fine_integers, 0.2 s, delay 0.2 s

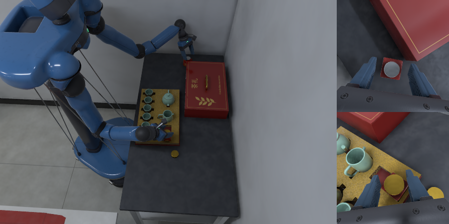R 500 -213 103, 49 51 -71, 73 -69 0, 54. L 612 414 97, 32 -28 -91, -66 -75 0, 67. Base. Camera 557 -911 1313, -4 56 -82, 100 6 -1
49984,-21253,10316,-24381,-10489,-10077,5356,61227,41410,9707,27400,-10342,6067,6684,0,0,0

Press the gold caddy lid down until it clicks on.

49970,-21313,10681,-24379,-10490,-10073,5356,61223,41410,9709,27401,-10343,6068,6684,1,7,0
